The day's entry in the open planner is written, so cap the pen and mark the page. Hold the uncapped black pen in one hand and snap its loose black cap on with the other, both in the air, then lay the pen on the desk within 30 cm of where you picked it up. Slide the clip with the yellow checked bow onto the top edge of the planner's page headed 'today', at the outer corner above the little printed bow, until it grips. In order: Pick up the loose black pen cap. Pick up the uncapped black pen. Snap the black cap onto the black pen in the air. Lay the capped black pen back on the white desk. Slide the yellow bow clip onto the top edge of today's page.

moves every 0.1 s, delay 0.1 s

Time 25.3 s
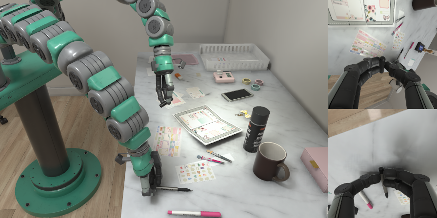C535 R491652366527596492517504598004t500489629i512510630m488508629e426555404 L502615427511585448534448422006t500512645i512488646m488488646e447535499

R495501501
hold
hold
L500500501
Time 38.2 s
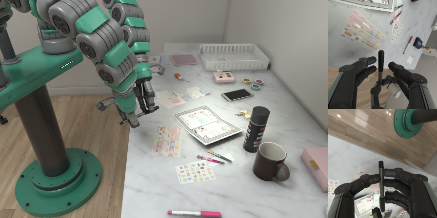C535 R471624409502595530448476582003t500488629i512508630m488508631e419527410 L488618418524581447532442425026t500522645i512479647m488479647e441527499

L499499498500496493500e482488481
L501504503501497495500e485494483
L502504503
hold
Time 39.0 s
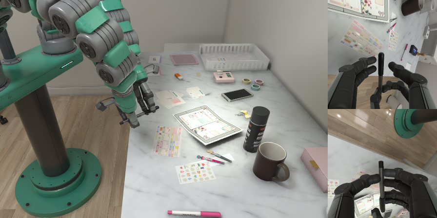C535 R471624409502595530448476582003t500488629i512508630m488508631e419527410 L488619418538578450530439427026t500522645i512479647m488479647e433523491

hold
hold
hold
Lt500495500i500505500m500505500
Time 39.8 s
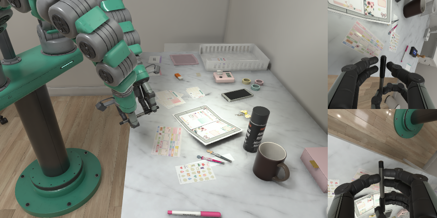C535 R471624409502595530448476582003t500488629i512508630m488508631e419527410 L489619420538578450533438428015t500516645i512484647m488485647e434523492

Lt500495500i500505500m500506500
Lt500501500i500505500m500503500
Lt500499499i500501499m500502499
Lt500487494i500508496m500510495
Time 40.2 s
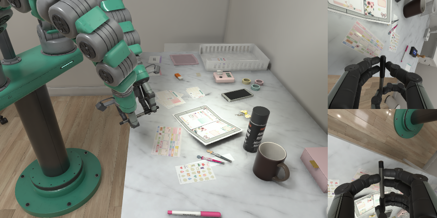C535 R471624409502595530448476582003t500488629i512508630m488508631e419527410 L489619420538578450533438428011t500516646i512488647m488488647e434523492

Lt500475488i500515493m500518492
Lt500469482i500522489m500523488
Lt500472483m500523488
Lt500473484m500524488
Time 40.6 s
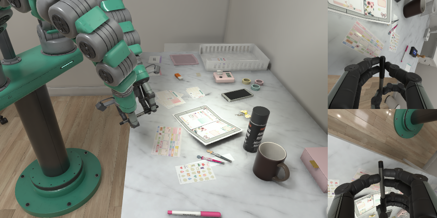C535 R471624409502595530448476582003t500489629i512508630m488508631e419527410 L489619420538578450533438428005t500511644i512489646m488489647e434523492

Lt500474485
hold
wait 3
L497501499
L494502497
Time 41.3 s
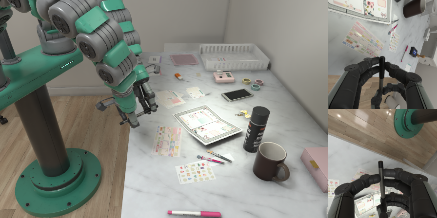C535 R471624409502595530448476582003t500489629i512508630m488508631e419527410 L489619420538578450533438428005t500511644i512489646m488489647e434523492

L492502496
Ri500486491m500484488 L491502495
hold
Lt500478488m500522488
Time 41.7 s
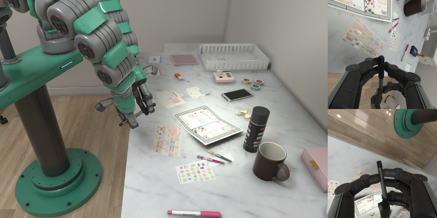C535 R471624409503595530448476582003t500489629i512507630m488511631e418527410 L487620418538578451533438428000t500502640i512497642m488496644e432523490

Lt500483490i500513494m500516492
hold
L498499500t500510505i500495504m500494503
Lt500517507i500488505m500486506
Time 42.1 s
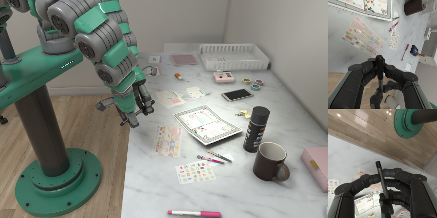C535 R471624409503595530447476582003t500489629i512507630m488511630e418526410 L487620418538578451533438428000t500502641i512498643m488497644e432523489

Lt500539511i500469509m500469508
Lt500549506i500445505m500446504
Lt500554499i500442499m500444498
Lt500537495
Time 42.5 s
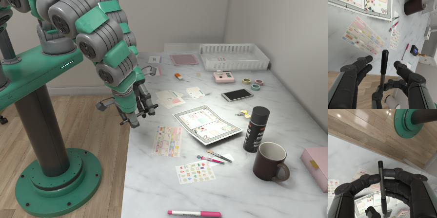C535 R471624409503595530448476582002t500489629i512508631m488509630e419527410 L486620418538578450533438428087t500553652i512449652m488448652e431523489

Lt500521494i500477494m500478494
Lt500509496
Lt500505498
hold
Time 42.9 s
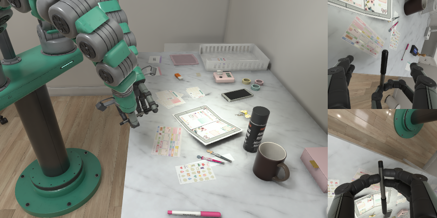C535 R471624409503595530448476582003t500489629i512508631m488509630e419527410 L486620418538578450533438428126t500574646i512427647m488427647e431523489

hold
Lt500499500
Re502496500 Lt500499500
hold
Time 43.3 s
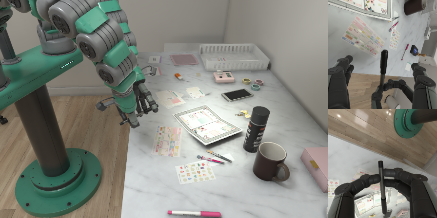C535 R471624409503595530448476582003t500489629i512508631m488509630e419526410 L486620418538578450533438428126t500575646i512426647m488426647e431523489

hold
R501499500 L500500500
Re502497501
R500500500e503496502
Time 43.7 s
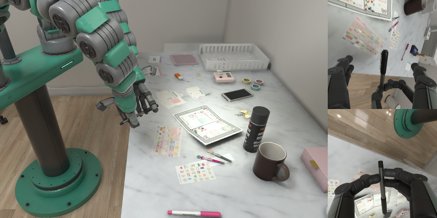C535 R471624409502595530448476582003t500489629i512508631m488509630e419526410 L486620418538578450533438428126t500575646i512426647m488426647e431523489

Re503496503 L500500500
Re503497504
Re503497505
Re503498506
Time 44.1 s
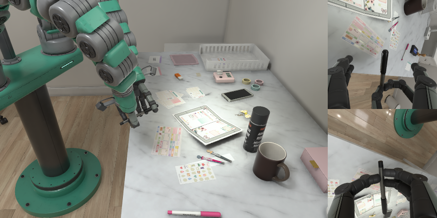C535 R471624409502595530448476582003t500489629i512508631m488509630e419526410 L486620418538578450533438428126t500575646i512426647m488426647e431523489

Re503499506
Re503500507
Re502501508
Re501503508
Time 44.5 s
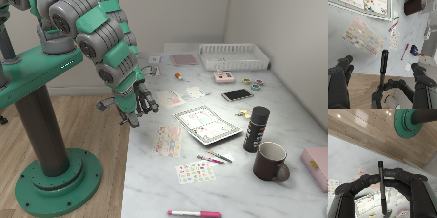C535 R471624409502595530448476582003t500489629i512508631m488509630e419526410 L486620418538578450533438428126t500575646i512426647m488426647e431523489

Re500505508
Re499507509
Re498509509
Re496511508
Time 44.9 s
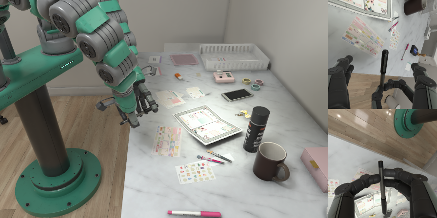C535 R471624409503595530448476582003t500489629i512508631m488509630e419526410 L486620418538578450533438428126t500575646i512426647m488426647e431523489

Re495514508
hold
Re492519504
Re492517500 L500500500
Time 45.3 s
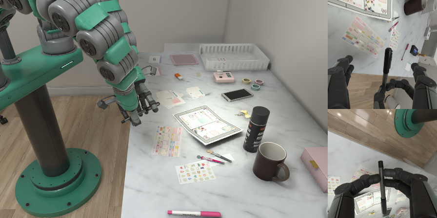C535 R472623409503595530448476582003t500489629i512508631m488509630e419527411 L486620418538578450533438428126t500575646i512426646m488426647e432523490

Re492512496
Re490513492 L500500500i500501500m500501500
R500500501i500485490m500485490e488516490 L500500500500501500500t500494500i500506500m500506500
R500500501500499499500e485518488 L500499500499503501500t500488500i500512500m500512500
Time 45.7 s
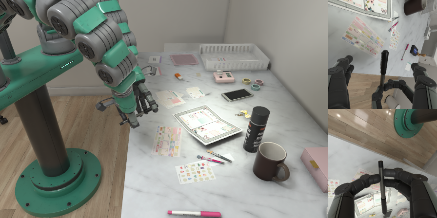C535 R471624409503595530448476582003t500489629i512508631m488509630e418530412 L486620418538578450532438428126t500574646i512428647m488428647e432523490

Re484519487 L500498500498504503500t500489500i500512500m500512500
R500500500500499499500e484517487 L499498501498505504500t500490500i500511500m500511500
R499501500500498498500e484517487 L499499501497507505500t500493500i500511500m500511500
R499500500e483516487 L500498501497507505500t500494500i500511500m500511500
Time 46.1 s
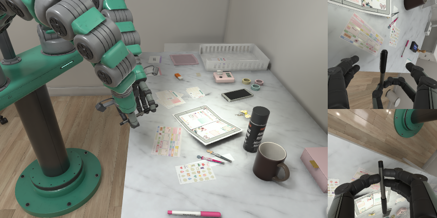C535 R471624409504595531447475581003t500489629i512508631m488509630e417531412 L486619418531578446530438428102t500561646i512441647m488441647e436524495

R500499500499498499500e485513488 L500498501497507505500t500495500i500511500m500511500
R500499499499498499500e486512488 L500497500497508505500t500494499i500511497m500511497e512513517
R500499500500498498500e486512488 L500498501497508505500t500493500i500512493m500511493e509514514
R499500500500497497500e485513489 L501497501497507505500t500492499i500513487m500512487
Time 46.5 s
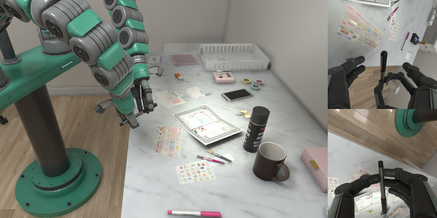C535 R471624409506594533444476580003t500489629i512508631m488509630e415532411 L485618418518577439527437427081t500554646i512455645m488456645e443530504

R499500500500498498500e486512490 L499500501497508506500t500491498i500512487m500512487
R500499500500498498500e488510490 L500498501496508505500t500491494i500511490m500511490e506511504
R500499500500497497500e487510490 L499498501497507505500t500491491i500510495m500511495e508506501
R500499499500497497500e488510491 L500499501497507505500t500490488i500509498m500510498e508505498
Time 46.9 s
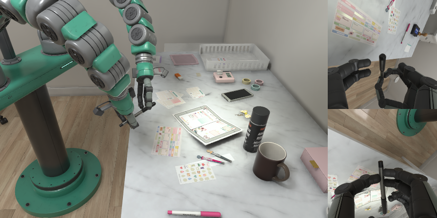C535 R470625409509593534440477577003t500489629i512508631m488509630e413532410 L485617419505575434523435428055t500543642i512471631m488470631e446536508

R500499500501498498500e490508493 L500499500497508505500t500488489i500505500m500505500e509507496
R499499499501498498500e492506494 L499498501497508506500t500490493i500504500m500504500e509507496
R499500499500497497500e493504496 L501497501497508506500t500492496e510506496
R500500499500497497500e494503496 L501499501497508505500t500494499e511507495
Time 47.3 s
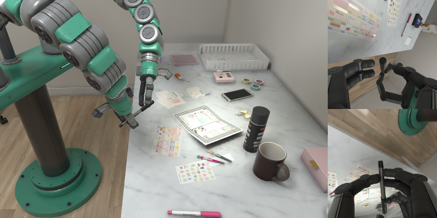C535 R470624408512592536436479574003t500489629i512508631m488509630e410533409 L485616419490571430520433428033t500529630i512478630m488478631e451538507

R500500499501498498500e495503497 L499500500497508505500t500495500e510511494
R499500499501498498500e496503497 L500497500496507506500t500495500
R499500499501498497500e495503497 L500498500497507506500t500492497i500504498m500504498
R499500499501497497500e496502498 L499499500497508505500t500499500i500501500m500501500
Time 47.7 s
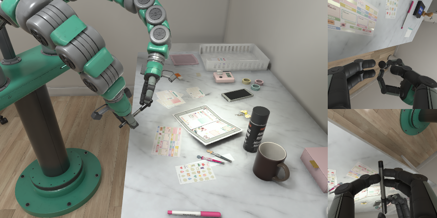C535 R470624408515591538433481572003t500489629i512508631m488509630e408534407 L484616419476566429518431430025t500522629i512479630m488479630e454544503

R499500499501497497500e497502498 L500498500496508505500t500496498i500505498m500505498
R499500499501498497500e497502497 L500500501497508506500t500502502i500498501m500498501
R499500499501498497500e495503496 L500498501497508506500
R499501499502498498500e494506494 L500499500497508506500
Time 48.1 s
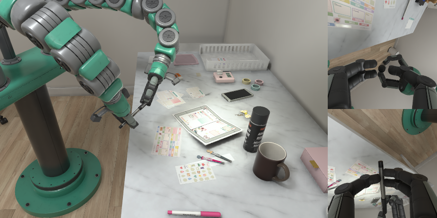C535 R470624408518590540429483569003t500489629i512508631m488509630e406535406 L484615420463561430514429431023t500521629i512480630m488480630e458552499

R499501499501498498500e493508493 L499498500496508506500
R499500499501498498500e491509493 L500499501496507505500e520514500
R500499500501498498500e491511492 L500499500496507505500e523510502
R499500500502497498500i500485489e490513490 L500500501497508506500e524513502
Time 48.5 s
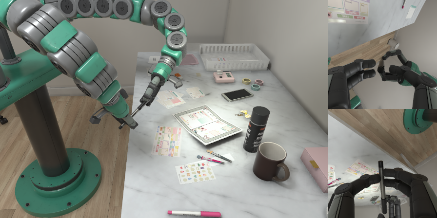C535 R469624407519589541428484568003t500489629i512508631m488509630e405535405 L483613419451554432512426433026t500522630i512479630m488479630e466559498

Re489515489 L500500501497507506500e521517501
R500500500502496497500e488516488 L500498501497506505500e517518501
Re487518486 L500499500498505504500e514517501
R499500499502495496500e486519485 L500499500498505503500e513514502
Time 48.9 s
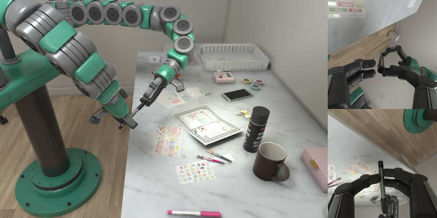C535 R469624407519589541428484568003t500489629i512508631m488509630e405535405 L483613420440548435511425435026t500522630i512479630m488479630e474566499

Re485519485 L500499500498503502500
R499500499e485519485
Re488519486
Re490520487
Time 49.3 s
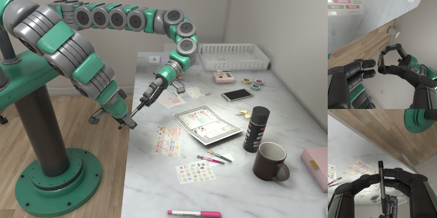C535 R469624407521589541428485568003t500489629i512508631m488509630e404535404 L483613420438546436510424436026t500522630i512479630m488479630e476568499

Re490520487
Re490520487
R500500500500500500500 L500500500
L502501499500501501500
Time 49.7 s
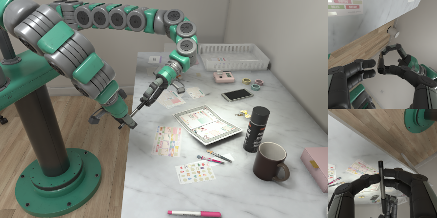C535 R469624407521589541428485568003t500489629i512508631m488509630e404535404 L482613420438545436510424436026t500522630i512479630m488479630e476568499

L502502497500503503500
L500503498499504503500
hold
hold
